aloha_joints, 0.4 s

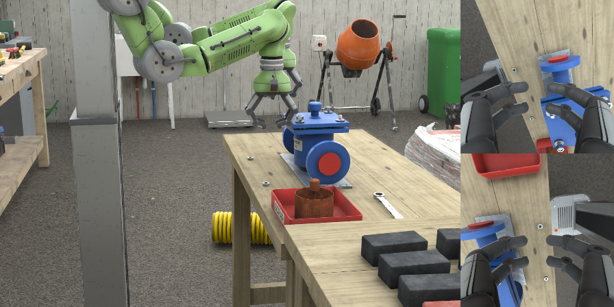R joints -19 -45 59 94 127 139 -28, 325 -115 960, 0 0 -100, -99 11 0, 26, tips 18 -21 131, 18 21 131, -18 21 130, -18 -21 130. L joints -11 -34 68 78 124 143 -61, 404 132 988, 1 0 -100, 96 -28 1, 26, tips 18 21 130, 18 -20 130, -18 -21 130, -18 21 131. Torso joints 837. Base. Camera 1 -1634 1315, 14 95 -26, 99 -14 -1
[-0.197, -0.593, 1.178, 1.356, 2.164, 2.494, -1.065, 0.20, 0.018, 0.021, 0.130, 0.018, -0.020, 0.130, -0.018, -0.021, 0.130, -0.018, 0.021, 0.131, -0.325, -0.785, 1.034, 1.642, 2.213, 2.426, -0.495, 0.20, 0.018, -0.021, 0.131, 0.018, 0.021, 0.131, -0.018, 0.021, 0.130, -0.018, -0.021, 0.130, 0.837, 0.000, 0.000, 0.000]

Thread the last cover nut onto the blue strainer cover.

[-0.137, -0.765, 0.967, 1.644, 2.276, 2.337, -0.785, 0.20, 0.018, 0.021, 0.131, 0.018, -0.021, 0.130, -0.018, -0.021, 0.130, -0.018, 0.021, 0.130, -0.309, -0.735, 0.831, 1.651, 2.380, 2.178, -0.442, 0.20, 0.018, -0.021, 0.131, 0.018, 0.020, 0.131, -0.018, 0.021, 0.130, -0.018, -0.022, 0.131, 0.837, 0.000, 0.000, 0.000]
